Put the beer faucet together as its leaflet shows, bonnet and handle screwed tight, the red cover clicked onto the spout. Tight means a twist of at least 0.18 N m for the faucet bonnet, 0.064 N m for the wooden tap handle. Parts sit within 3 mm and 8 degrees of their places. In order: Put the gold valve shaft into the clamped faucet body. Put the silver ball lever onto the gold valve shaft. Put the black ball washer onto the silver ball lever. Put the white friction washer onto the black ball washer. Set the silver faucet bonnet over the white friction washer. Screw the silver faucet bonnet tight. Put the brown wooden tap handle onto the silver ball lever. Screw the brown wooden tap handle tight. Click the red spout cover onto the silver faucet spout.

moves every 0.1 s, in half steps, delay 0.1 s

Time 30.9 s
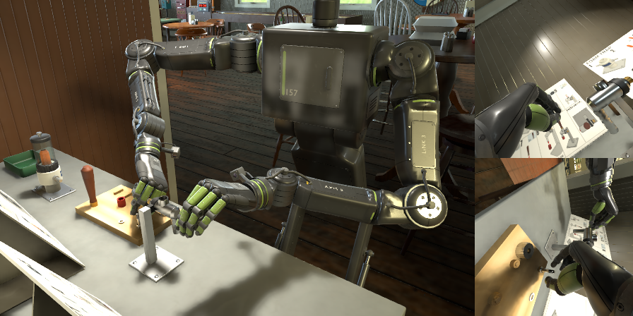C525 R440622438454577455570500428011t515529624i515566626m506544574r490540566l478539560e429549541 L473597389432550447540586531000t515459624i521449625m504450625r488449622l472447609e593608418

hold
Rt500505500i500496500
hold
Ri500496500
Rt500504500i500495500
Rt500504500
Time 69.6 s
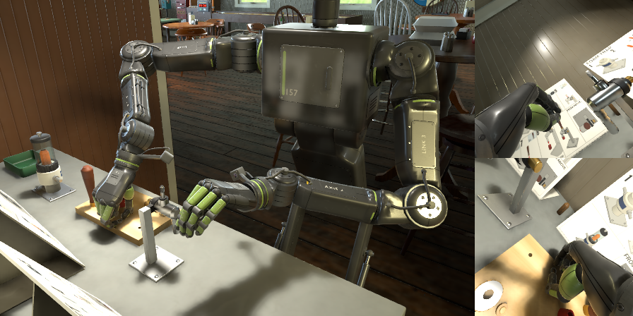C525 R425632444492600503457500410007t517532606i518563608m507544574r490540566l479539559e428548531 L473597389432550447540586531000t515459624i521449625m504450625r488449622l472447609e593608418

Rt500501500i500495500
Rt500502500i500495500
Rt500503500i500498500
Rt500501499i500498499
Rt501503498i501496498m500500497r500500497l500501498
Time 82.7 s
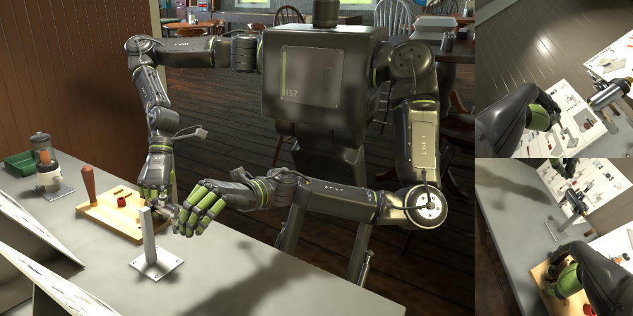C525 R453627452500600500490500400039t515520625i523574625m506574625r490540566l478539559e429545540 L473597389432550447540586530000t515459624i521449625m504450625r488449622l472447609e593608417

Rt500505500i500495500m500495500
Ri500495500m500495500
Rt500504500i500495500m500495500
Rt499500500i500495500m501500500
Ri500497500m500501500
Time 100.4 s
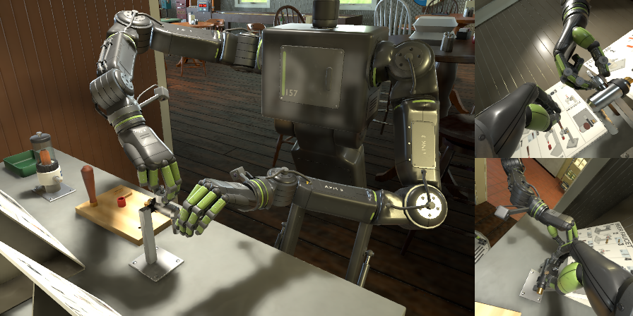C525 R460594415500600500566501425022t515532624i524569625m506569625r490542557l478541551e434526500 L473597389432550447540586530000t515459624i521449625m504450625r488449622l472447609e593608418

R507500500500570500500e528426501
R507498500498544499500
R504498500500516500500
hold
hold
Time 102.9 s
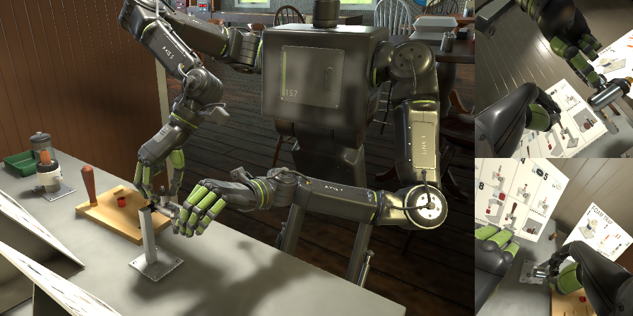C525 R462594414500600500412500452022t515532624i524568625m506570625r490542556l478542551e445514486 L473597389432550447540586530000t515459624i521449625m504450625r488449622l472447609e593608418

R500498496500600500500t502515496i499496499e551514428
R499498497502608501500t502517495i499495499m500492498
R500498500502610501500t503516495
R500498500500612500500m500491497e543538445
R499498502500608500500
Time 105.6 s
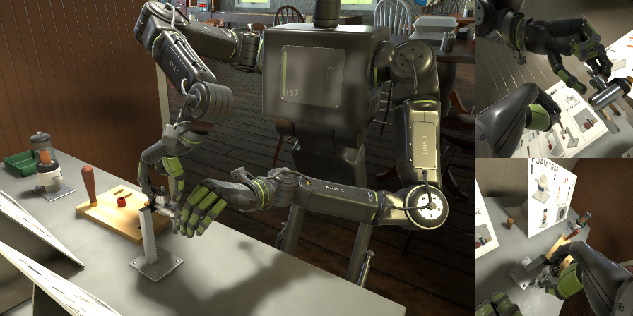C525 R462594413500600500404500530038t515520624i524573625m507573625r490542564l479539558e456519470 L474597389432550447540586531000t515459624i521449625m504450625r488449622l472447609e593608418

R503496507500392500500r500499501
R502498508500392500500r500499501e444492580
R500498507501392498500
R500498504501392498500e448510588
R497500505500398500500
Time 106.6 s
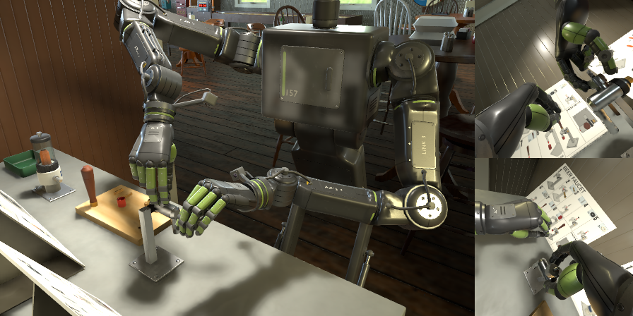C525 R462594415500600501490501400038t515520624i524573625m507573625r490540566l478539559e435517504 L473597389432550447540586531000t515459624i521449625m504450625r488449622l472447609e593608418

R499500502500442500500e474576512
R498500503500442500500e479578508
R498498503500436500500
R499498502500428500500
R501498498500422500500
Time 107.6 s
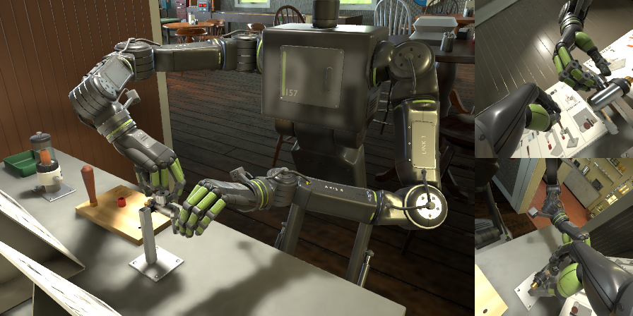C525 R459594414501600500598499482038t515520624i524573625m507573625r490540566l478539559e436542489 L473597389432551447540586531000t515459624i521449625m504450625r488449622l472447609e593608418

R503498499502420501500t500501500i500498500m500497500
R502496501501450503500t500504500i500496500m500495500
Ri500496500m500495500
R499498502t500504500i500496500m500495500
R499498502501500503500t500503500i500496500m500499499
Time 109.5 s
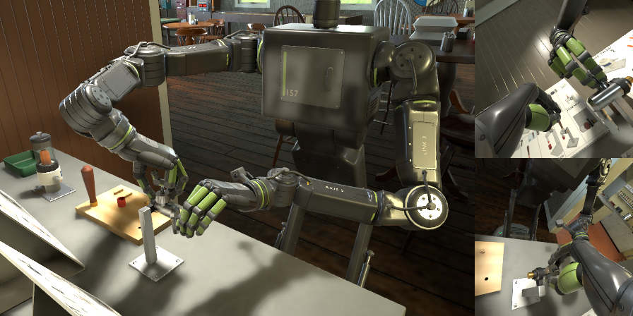C525 R459594414500600500597500525021t515532623i524566625m506569625r490540561l479540555e444542477 L474597389432550447540586531000t515459624i521449625m504450625r488449622l472447609e593608418

R504500505498608499500r500501497l500501498
R505498503497612501500
R505498503497602501500e471474578
R504500500498590499500t502515495r500501499l500501499e485454559
R504500500500582500500
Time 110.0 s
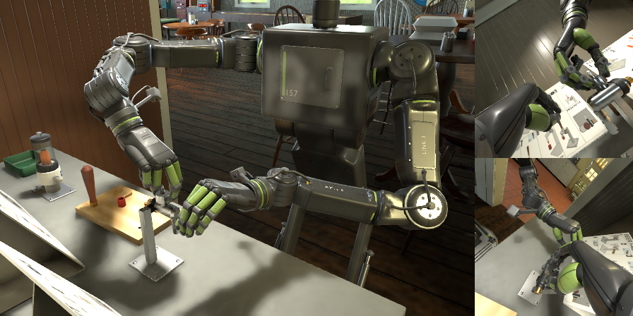C525 R460594415499600500577501436021t515531624i524566625m507569625r490541557l479541552e431538501 L473597389432550447540586530000t515459624i521449625m504450625r488449622l472447609e593608418

R504498500499574502500t501512496i498494498m499492498r499501499l500501499
R504500500499566502500t501514496i498493498r499501499
R503500502500562500500t501510498i499495499m500494499r500502499
R503500502500562500500t501510497e507474497
R504500500500568500500t501511497i499493499m500493498r500501500e502504489
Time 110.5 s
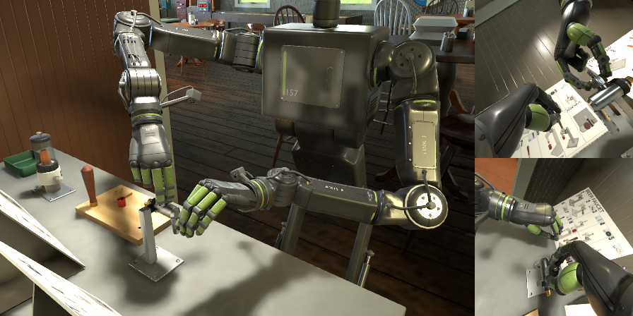C525 R461594415500600500521500402022t515531624i524567625m506569625r490542556l478542551e432525507 L474597389432550447540586531000t515459624i521449625m504450625r488449622l472447609e593608418

R504500500500572500500t501513496i499492498m500492497
R504498500499576502500t501515495m500491497
R504498498499588502500
R504498498500600500500
R504498498500608500500t502513496i498493498m499492497
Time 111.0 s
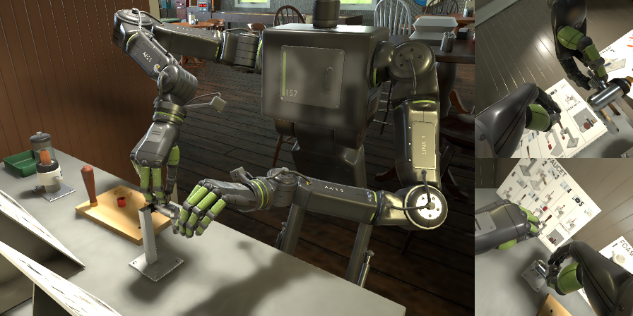C525 R462594414500600500452500412021t515531624i525566625m507569625r490543556l478542551e434525499 L473597389432550447540586531000t515459624i521449625m504450625r488449622l472447609e593608418

R502498497500612500500t502515495i498492498m499491497e551496405
R502498497500610500500
R501498498501610503500
R501498498502610501500e561504427
R500498500500610500500e560502436
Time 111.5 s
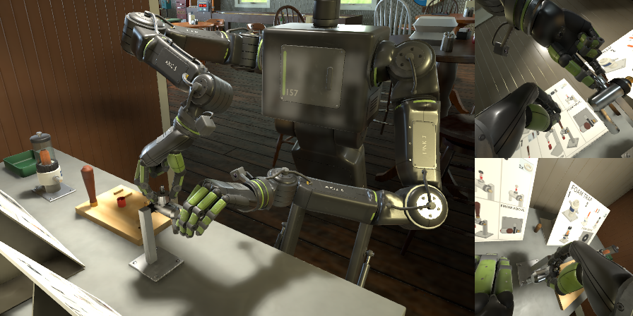C525 R461594413500600500400500496021t515531624i524566625m506569625r490543556l478542551e447526476 L473597389432550447540586531000t515459624i521449625m504450625r488449622l472447609e593608418

R500498500500608500500t502513496i499493498m500492498e552516445
R499498502500606500500t502515495m500491497e550514453
R499498502500588500500e543506465
R502498501500568500500i498492498
R502498501500536500500e516508489
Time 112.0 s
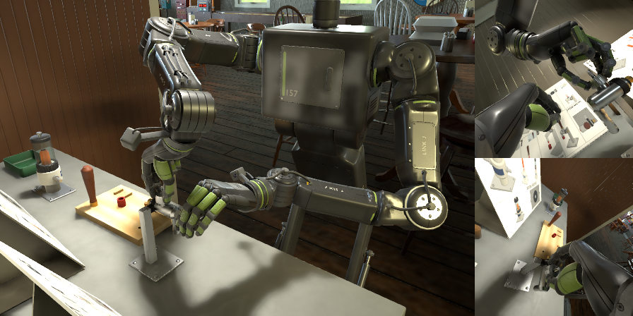C525 R460595413500600500441500581021t515532624i524566625m506569625r490543556l478542551e461527463 L473597389432551447540586531000t515459624i521449625m504450625r488449622l472447609e593608418

hold
R503498502498500499500
hold
hold
Rt501510497i499494498m500494498
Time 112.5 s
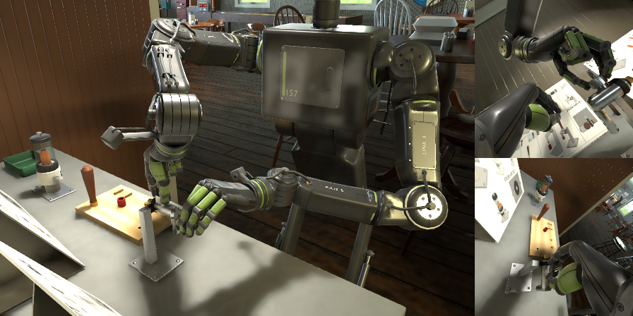C525 R460595413500600500455500589022t516532624i524567625m506569625r490543556l478542551e462528461 L473597389432550447540586531000t515459624i521449625m504450625r488449622l472447609e593608418

Rt500503499i500498499m500498499
Rt500499500i500501500m500501500
Rt500497500i500503500m500503500
Rt500493500i499505500m500505500
Rt499491501i499506500m500506500r500500503l500499501
Rm500502500r500498506l501498505
Ri500501500m500498500r500499504l500499504
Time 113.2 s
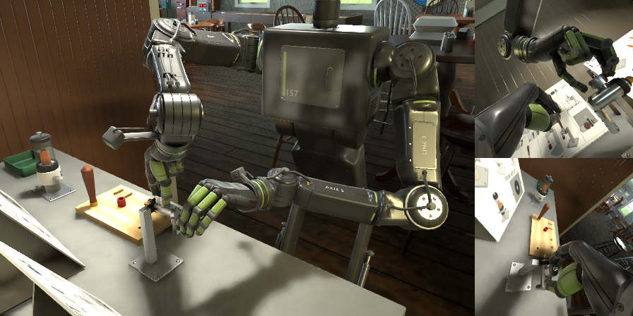C525 R461595412500600500455500589037t515523624i523574625m506576626r490543558l478541552e462528461 L474597389432550447540586531000t515459624i521449625m504450625r488449622l472447609e593608418

R501498503500494500500t500498500r500498505l500500504
R501498503500470500500r500499504l500499504
R502496501499442502500i500499500r500498503
R503496502499416502500r500500502l501499503e483464525
R504498505500398500500r500500502
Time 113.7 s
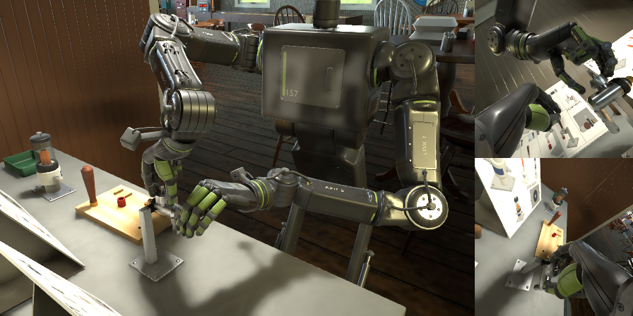C525 R461595412500600500430500571038t515520624i524574625m506573626r490540565l478539558e461526463 L474597389432550447540586531000t515459624i521449625m504450625r488449622l472447609e593608418

R506496506500392500500
R504496505500392500500e458468554
R501498506500390500500
R503498507500392500500e448482574
R503498507500390500500
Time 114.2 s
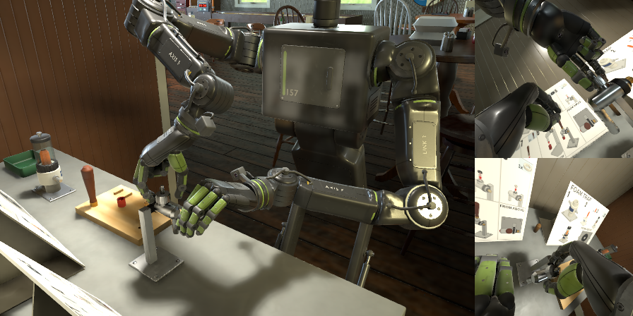C525 R462594413500600500403500476038t515520624i524573625m506573626r490540566l479539560e450516477 L474597389432550447540586531000t515459624i521449625m504450625r488449622l472447609e593608418

R500498507500392500500e445504586
R499498506501394498500
R499498506501400498500e460516576
R498500503500416500500e478504555
R497498501498430499500
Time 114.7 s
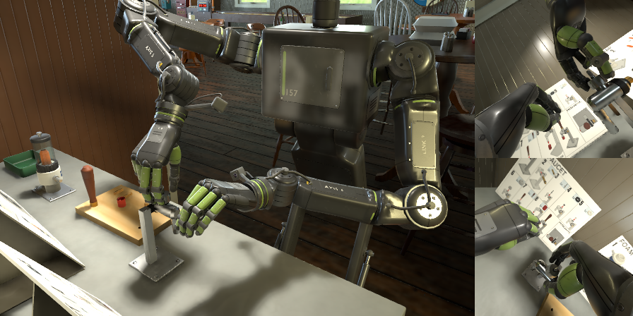C525 R462594415500600501467501406038t515520624i524573625m506573625r490540566l479539560e437517499 L473597389432551447540586531000t515459624i521449625m504450625r488449622l472447609e593608418

R499498502501438498500e492504521
R499498502501440498500
R497498501500442500500e480546518
R499498502500442500500e473576517
R499500502500440500500e479584504
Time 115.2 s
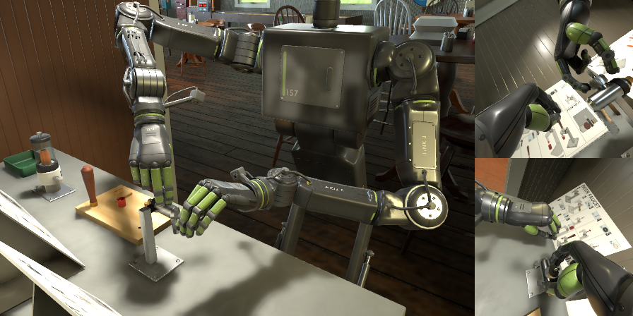C525 R461594415500600501524501403038t515520624i524573625m506573625r490540566l479539560e433521506 L474597389432550447540586531000t515459624i521449625m504450625r488449622l472447609e593608418

R499500502500436500500
R499498502500428500500
R500496500498420499500
R501498498501410498500
R499500497500396500500e532530414
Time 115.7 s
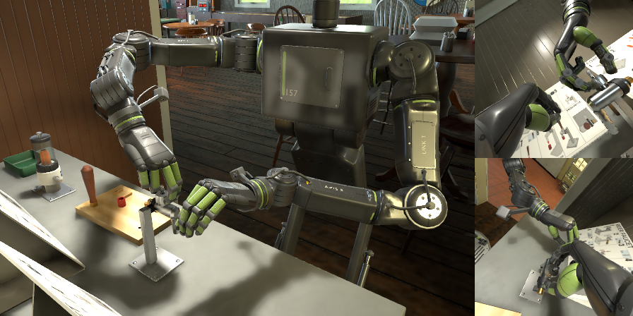C525 R460594415500600500579500439038t515520624i524573625m506573625r490540566l479539560e431538503 L473597389432550447540586531000t515459624i521449625m504450625r488449622l472447609e593608418

R499498497500390500500
R501498498500390500500
R503498499500404500500e563500405
R503496499501424503500t500504500i500496500m500496500
R502496501501454503500t500505500i500495500m500495500
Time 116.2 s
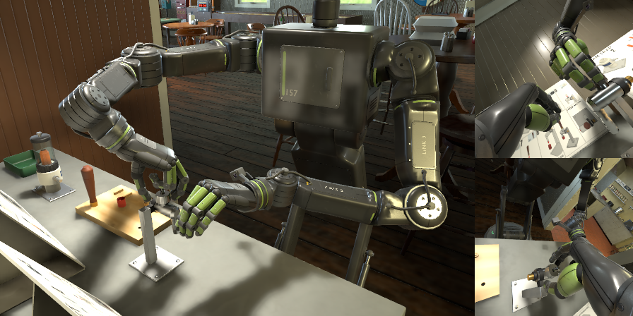C525 R459595414501600500596499528038t515520624i524573625m506573625r490540566l479539560e443543478 L473598389432551447540586531000t515459624i521449625m504450625r488449622l472447609e593608418

Rt500505500i500495500m500495500
R499498502t500504500i500495500m500495500
R499498502501500503500t500504500i500495500m500500499
Rt500504500i500499500m500500499
Rt500504500
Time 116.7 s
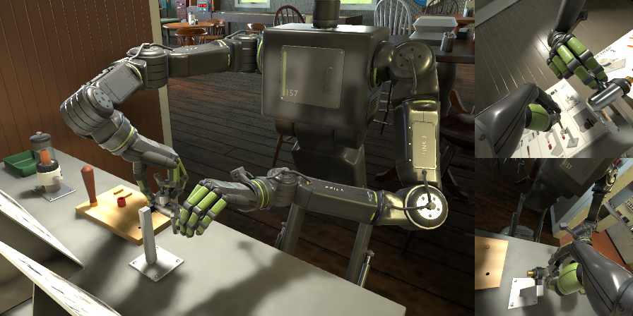C525 R460594414501600500591499542025t515528624i524567626m506569625r490540566l479539560e447543473 L474597389432550447540586531000t515459624i521449625m504450625r488449622l472447609e593608418

Rt500504500
Rt500502499i500496499
Rt500508497i499492498m500495498r500500498l500500498
Rt501514495i499489497m500491497r500500497
Rt501517495i498488497m500490497r500500497l501500497
R502498501500502500500r500500497
R502498501500522500500r500500497l501501497
R501498503499550502500i498490497r500500497
R502498504499578502500r500500497l500500498e449494572
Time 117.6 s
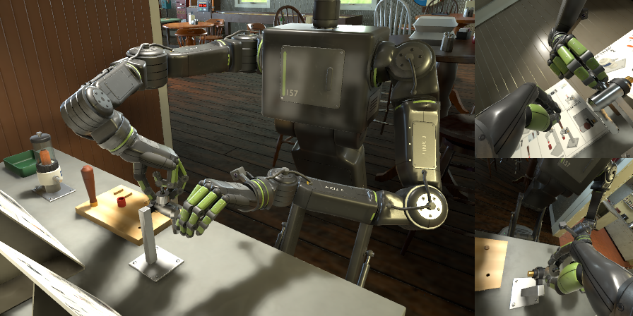C525 R459595414500600501594500535021t515531624i524566626m506569625r490540562l479539556e446543474 L474597389432550447540586531000t515459624i521449625m504450625r488449622l472447609e593608418

R502498504499598502500t502515495r500500497l500500498
R502498504497610501500
R503498502498612499500r500501498l500501498e456482602
R505498503498600499500
R504498500499590502500e486454557
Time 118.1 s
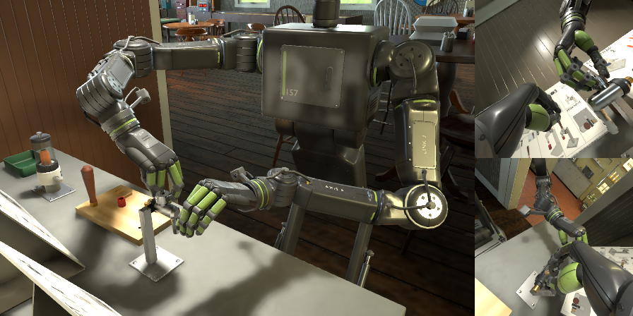C525 R460594415500600500586501450021t515531624i524566625m506569625r490540558l479540553e432540497 L473597389432550447540586530000t515459624i521449625m504450625r488449622l472447609e593608418

R504500500499582502500r499501499l500501499
R503498502498574499500
R503498502498564499500e507448511
R503500502500562500500t501516495r500502499
R503498502502564501500e507480493
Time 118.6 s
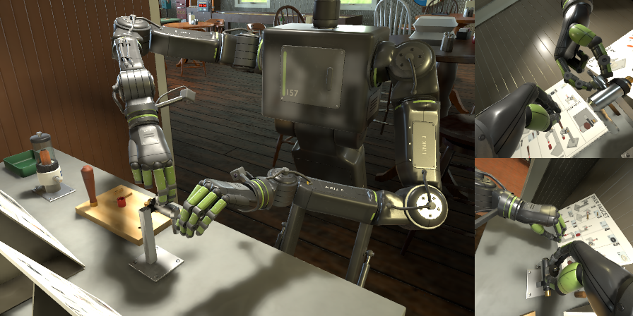C525 R461594415500600500531500405021t516531624i524565625m506568625r490542557l478541551e431527507 L473597389432550447540586531000t515459624i521449625m504450625r488449622l472447609e593608418

R504498500500568500500e499514490
R504498500499572502500
R504498500499578502500
R504498500499590502500
R504498498500602500500
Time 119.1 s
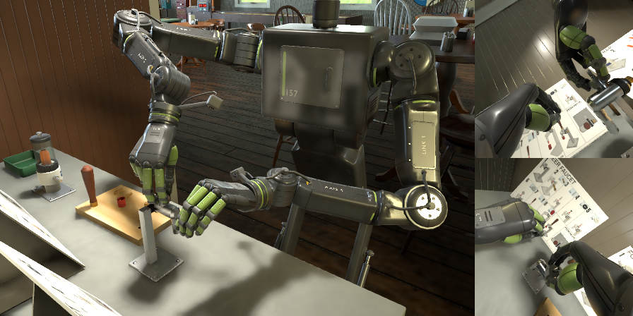C525 R462595414500600500467500406021t515531624i524565625m506569625r490543556l478541551e433525502 L473597389432550447540586531000t515459624i521449625m504450625r488449622l472447609e593608418

R504498498500608500500
R504498498500610500500e552496408
R502498497500610500500
R501498498500610500500
R501498498502610501500e561504427
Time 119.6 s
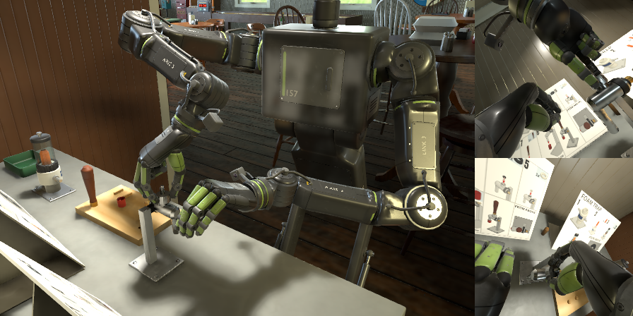C525 R462595413500600500403500477021t515531624i524565625m506569625r490543556l478541551e444525480 L473597389432550447540586531000t515459624i521449625m504450625r488449622l472447609e593608418

R501498498502610501500e562504433
R500498500500610500500e552516445
R500498500500606500500e551512456
R500498500500588500500t504516495e542510467
R502498501498562499500e527506479
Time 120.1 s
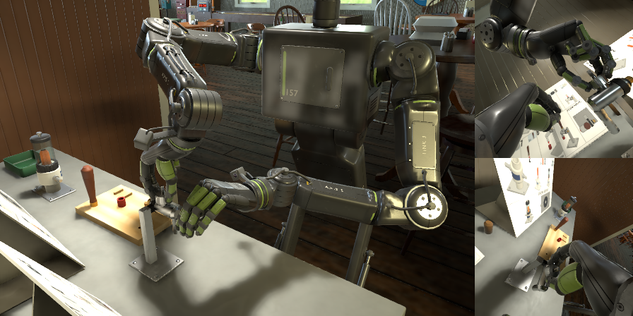C525 R460595413500600500431500572021t514531624i524565625m506569625r490543556l478541551e459528464 L473597389432551447540586531000t515459624i521449625m504450625r488449622l472447609e593608418

R502498501498532499500
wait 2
Rt501510497i499494499m500494498
Rt500502500i500499500m500498500
Rt500498500i500501500m500501500
Rt500496500i500503500m500503500
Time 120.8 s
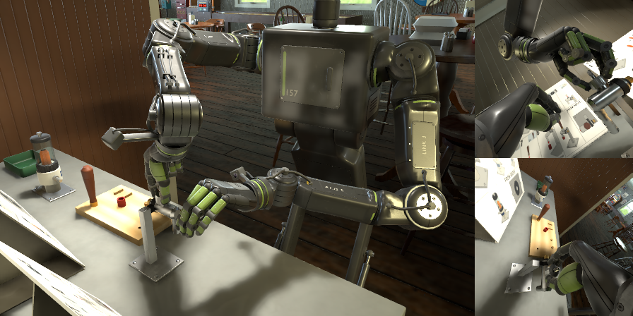C525 R460595413500600500455500589022t515531624i524567626m506569625r490543556l478541551e462528461 L473597389432550447540586531000t515459624i521449625m504450625r488449622l472447609e593608418

R503498499500500500500t500492500i499506500m500506500r500499501l500500501
Rt500492500i499506499m500506499r500498503l500500503
Rr500497504l500499503
Rt500497500i500501500m500498500r500499506l501498505
R500498504498492499500l500499503
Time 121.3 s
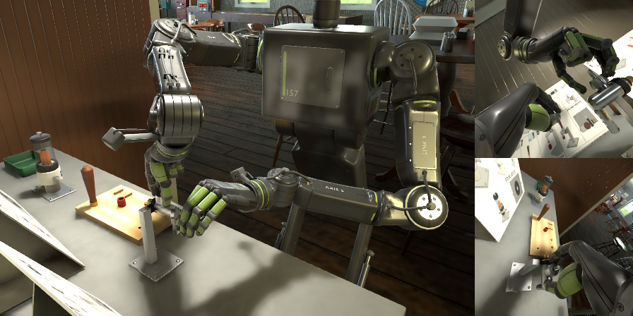C525 R461595412500600500455500589038t515522624i524574625m506577625r490541559l478541554e463528461 L474597389432550447540586531000t515459624i521449625m504450625r488449622l472447609e593608418

R502498504498466499500r500500502l500500503
R503498502500438500500r500500502l500500502
R503496502500414500500r500500502e480468525
R504496505500398500500r500500502
R504496505499392502500r500500502l501500501e465460546
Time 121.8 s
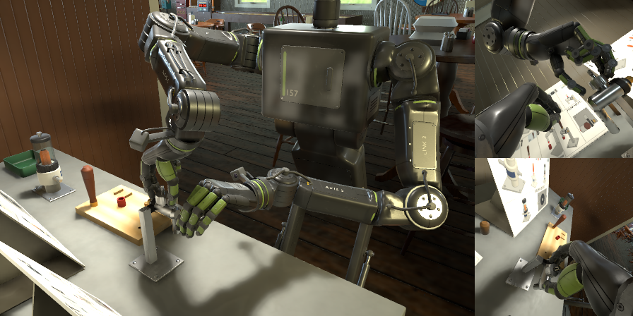C525 R461595412501600500422500562038t515521624i524574626m506574625r490541564l478540558e459524465 L474597389432550447540586531000t515459624i521449625m504450625r488449622l472447609e593608418

R504498505500390500500
R503498507500392500500
R503498507500392500500l500499501e448484574
R500498507500390500500
R500498507500392500500e447500587
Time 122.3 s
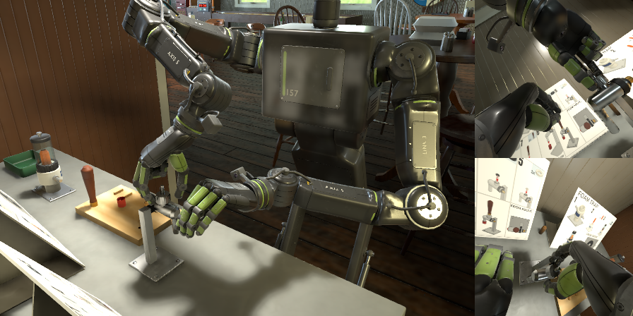C525 R462595413500600500407500464038t515521624i524574626m506574625r490541566l479539559e447516481 L474597389432550447540586531000t515459624i521449625m504450625r488449622l472447609e593608418

R500498507501394498500
R499498506501400498500
R498498503500418500500e477506552
R497498501500432500500e493492531
R500498500501438498500
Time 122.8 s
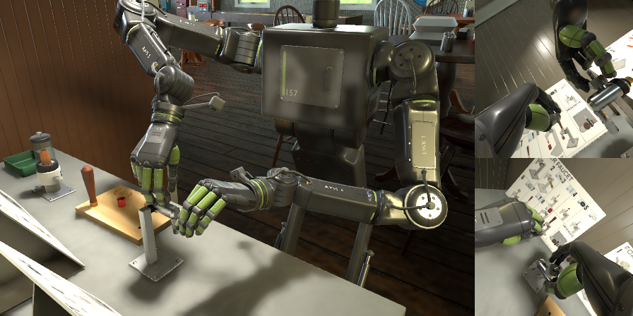C525 R462595415499600501475501403038t515521624i524574626m506574625r490541566l479539560e436517502 L473597389432550447540586530000t515459624i521449625m504450625r488449622l472447609e593608418

R500498500499442497500
R497498501498442499500e478552517
R496498502500442500500e474578512
R498500503500442500500e480582502
R499500502500436500500
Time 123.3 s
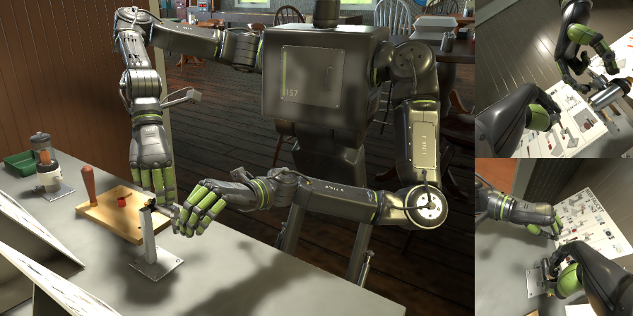C525 R461595415500600500531500405038t515521624i524574626m506574625r490541566l479539560e432526507 L473597389432550447540586531000t515459624i521449625m504450625r488449622l472447609e593608418

R499498502500426500500
R502496501500420500500
R501498498500408500500
R499500497500396500500
R499500497500390500500e549514394
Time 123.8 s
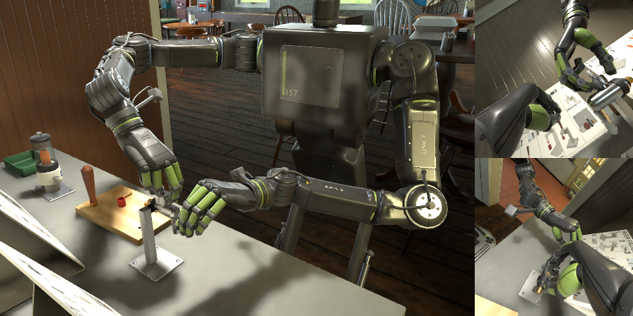C525 R460595415500600500586500448038t515521624i524574626m506574625r490541566l479539560e432540498 L473597389432550447540586531000t515459624i521449625m504450625r488449622l472447609e593608418

R499498497500390500500
R502494497500406500500
R504496500502426501500t500504500i500495500m500495500
R502498501501456503500
Rt500504500i500494500m500495500
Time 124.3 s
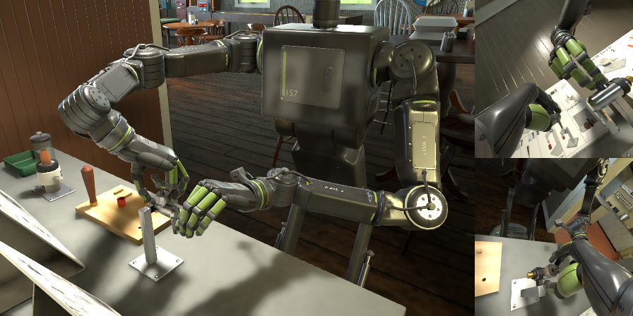C525 R459595414502600500594499535036t515521624i524572626m506572625r490541566l479539560e446543474 L473597389432550447540586531000t515459624i521449625m504450625r488449622l472447609e593608418

Rt500503500i500494500m500498500
Rt500503501i500499500m500500499
Rt500503500m500500499
R499498502t500504500
Rt500505500m500500501
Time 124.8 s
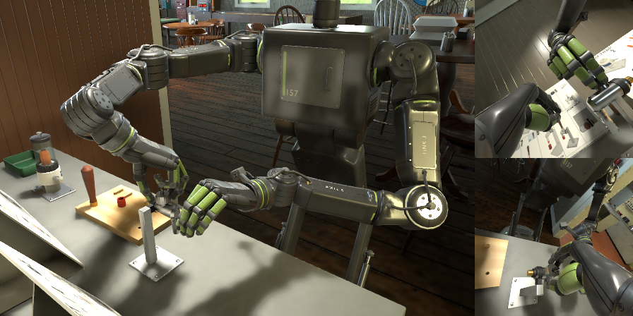C525 R459595413501600500591500541027t515527625i524569626m506570625r490541566l479539560e447543472 L474597389432550447540586531000t515459624i521449625m504450625r488449622l472447609e593608418

hold
Rt499500500i500498500
Rt500505498i499494499m500496498r500500499l500500499
Rt501513496i499491498m500492497r500500497l501500497
R501498503500502500500t502518494i498489497m500490496
R501498503500524500500r500500497l501501497e487496518
R502498504500552500500i499489497r500500497l501501497
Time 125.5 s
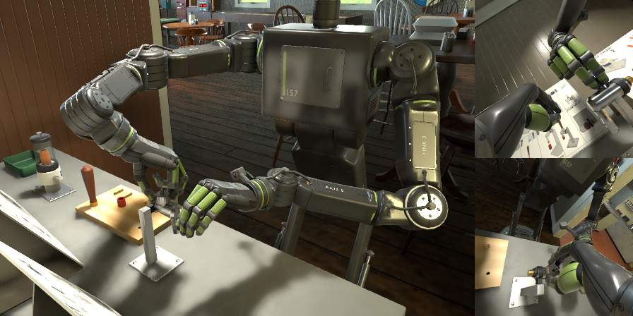C525 R459595414500600500592500539022t515532624i524568626m506569625r490540563l479539557e447543473 L474597389432550447540586531000t515459624i521449625m504450625r488449622l472447609e593608418

R502498504499580502500i499489497r500500497
R504498505499602502500r500500497l500500498e441496593
R504498505499610502500r500500497l500500498
R504498505498610499500e459480594
R505498503498600499500r500501498l500501498
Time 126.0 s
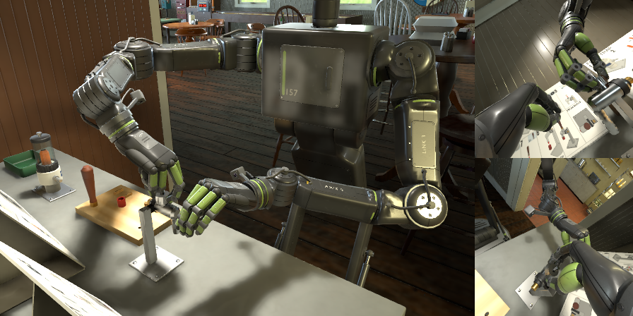C525 R460595414499600501590501457021t514532624i525567625m507569625r490540559l479540553e434542493 L473597389432550447540586530000t515459624i521449625m504450625r488449622l472447609e593608418

R506498501499588502500e487452555
R506498501499580502500
R506498501497570501500t504517494r499501499l500501499
R504498500498564499500e509450505
R504498500500562500500
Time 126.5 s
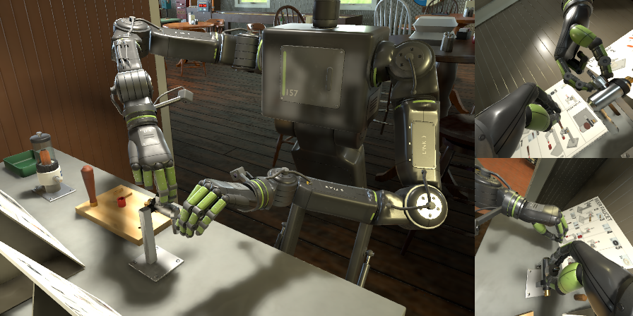C525 R461595415499600500541500409021t514531624i525566625m507569625r490541557l479541552e431530507 L473597389432550447540586531000t515459624i521449625m504450625r488449622l472447609e593608418

R506498501500564500500r500501499e506486490
R507498500500568500500e499520486
R506498499500574500500
R506498499499580502500
R507498497499592502500
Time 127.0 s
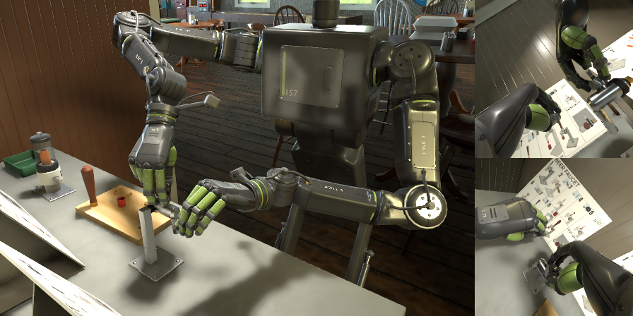C525 R461595415500600500473501404021t515531624i524566625m507569625r490543556l478542551e432526504 L473597389432551447540586531000t515459624i521449625m504450625r488449622l472447609e593608418

R507496497500602500500
R505496496500608500500e548490407
R503496495500612500500
R503496495499612502500
R503498495502610501500t505518495i498491498e557514418
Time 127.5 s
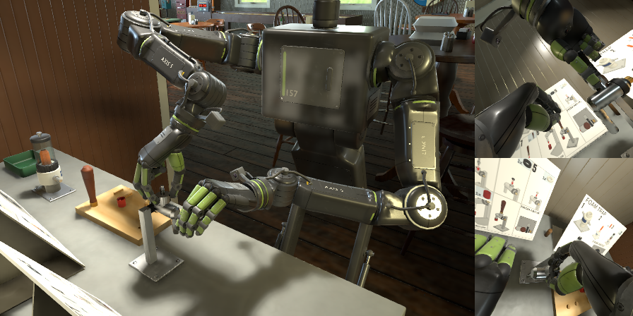C525 R462595414501600499405500469022t514531624i524566625m507569625r490543556l478542551e442525484 L473597389432550447540586531000t515459624i521449625m504450625r488449622l472447609e593608418

R502498497503610499500e566500423
R500498496500612500500
R499498497500612500500e552520445
R500498500501604498500e552508454
R500498500501586498500
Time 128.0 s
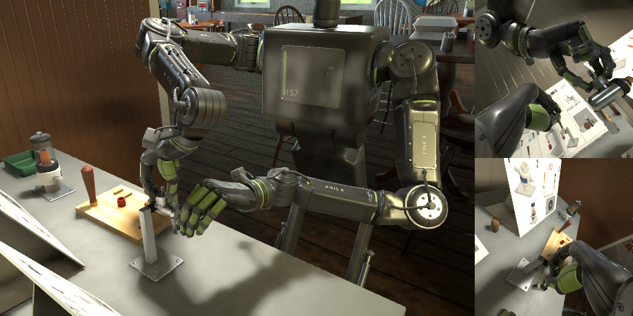C525 R461595413499600500425500566021t515531624i524566626m506569625r490543556l478542551e456528466 L474597389432550447540586531000t515459624i521449625m504450625r488449622l472447609e593608418

R503498499501562498500e530508478
R503498499499532497500
hold
hold
Rt503510497i499494498m499494498
Rt500502500i500499500m500499500
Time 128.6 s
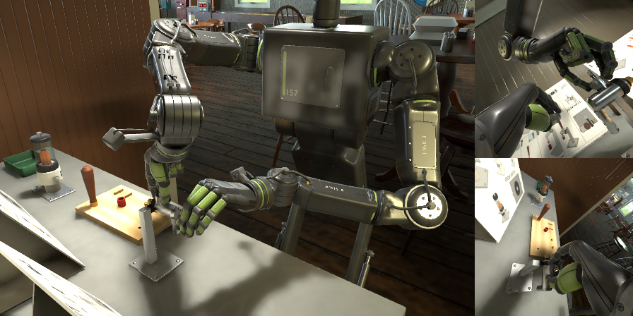C525 R460595412499600500455500589022t516532624i524567626m506570625r490543556l478542551e462528461 L474597389432550447540586531000t515459624i521449625m504450625r488449622l472447609e593608418

Rt500498500i500502500m500502500
Rt500496500i500503500m501503500
Rt500490500i500507500m500507500r500499501l500499501
Ri500506499m500507500r500497503l501498503
Ri500503499m500503500r500498506l501498505
Rt500497500i500499500m500496500l500499503
